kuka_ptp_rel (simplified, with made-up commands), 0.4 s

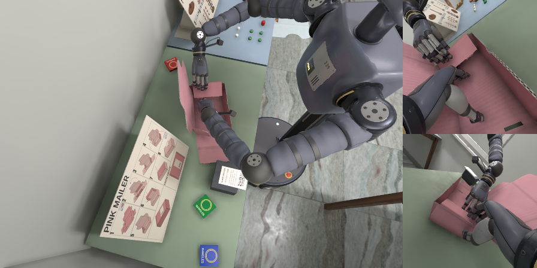R joints 44 48 -56 85 112 -65 -78, 492 -178 72, 0 25 -97, -4 97 25, 37, tips 16 27 123, 21 77 125, 4 79 125, -12 75 122, -27 75 109. L joints 75 21 -110 84 101 -28 -37, 479 -35 15, 2 -3 -100, -4 100 -3, 96, tips 15 13 122, 21 -102 125, 4 -107 125, -12 -107 122, -28 -104 102. Torso joints 694. Base. Camera 546 470 973, -3 -38 -92, -100 6 1

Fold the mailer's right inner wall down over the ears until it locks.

R: PTP_REL {A1 -0.89, A2 0.86, A3 1.07, A4 -0.33, A5 5.66, A6 -0.01, A7 -3.65}
R: GRIP(47.3)
R: SET_thumb({thumb_x -0.5, thumb_y -8.1, thumb_z 0.5})
R: SET_index({index_x 0.3, index_y 5.3, index_z 0.1})
R: SET_middle({middle_x 0.1, middle_y 1.6, middle_z -0.1})
R: SET_ring({ring_x 0.0, ring_y 4.5, ring_z 0.0})
R: SET_little({little_x 0.0, little_y 5.1, little_z 0.0})
L: PTP_REL {A1 0.14, A2 0.19, A3 -0.17, A4 0.43, A5 -0.29, A6 0.23, A7 0.36}
L: GRIP(87.8)
